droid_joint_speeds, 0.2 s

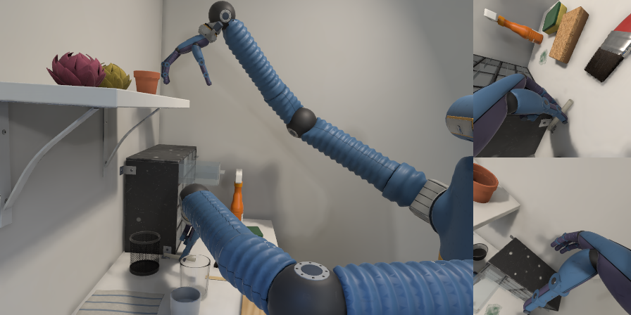R joints 126 33 -68 61 74 -100 25, 854 -328 1393, 0 0 -100, 100 0 0, 116, tips 15 -27 139, 23 111 142, 6 111 142, -11 111 137. L joints 97 15 -86 82 96 -53 -44, 820 -193 865, 34 -6 -94, 20 98 0, 3, tips 16 -21 145, 15 -43 141, 6 -36 78, -9 -32 67. Torso joints 230. Camera 672 797 1315, 1 -99 -14, -100 -2 6

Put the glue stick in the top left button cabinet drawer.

[0.00, 0.00, 0.00, 0.00, 0.00, 0.00, 0.00, 0.00, 0.000, 0.000, 0.000, 0.000, 0.000, 0.000, 0.000, 0.000, 0.000, 0.000, 0.000, 0.000, 0.00, 0.00, 0.00, 0.00, 0.00, 0.00, 0.00, 1.00, 0.000, 0.000, 0.000, -0.003, 0.000, 0.002, -0.001, -0.004, -0.009, 0.000, -0.005, -0.016, 0.000]
